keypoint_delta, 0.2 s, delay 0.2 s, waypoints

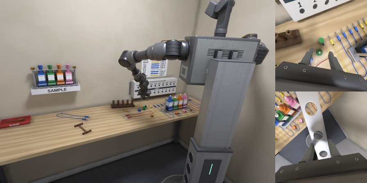R 686 326 1269, 0 100 0, 100 0 3, 43. L 101 555 1384, 11 87 48, 98 0 -22, 50. Base. Camera 1477, 2 33 94, 100 -5 0

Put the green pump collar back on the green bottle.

R501500500510499501490499499 L502536499498500503498499501 B500500500
